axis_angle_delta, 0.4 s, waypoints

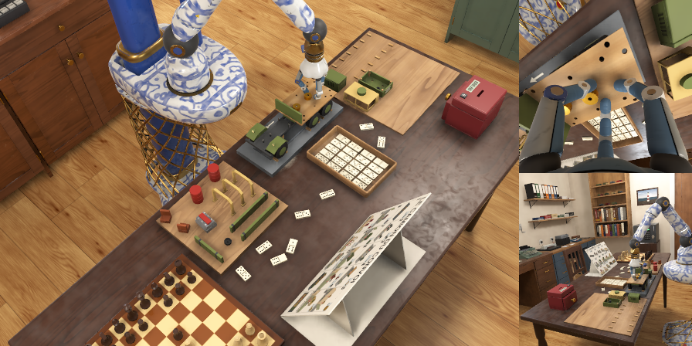R 397 246 110, 1 -1 -100, 88 47 1, 30, tips 0 -24 147, 19 12 146, -19 11 146. Base. Camera 1156 -805 1398, -42 42 -80, 76 65 -6

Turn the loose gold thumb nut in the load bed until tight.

position: -1.7 -2.2 0.0; rotation: 0.80 -0.58 0.15 0.2; gripper: 2.9; thumb: 0.0 0.2 -0.1; index: 0.0 0.0 0.0; middle: 0.0 0.0 0.0
base: 0.0 0.0 0.0
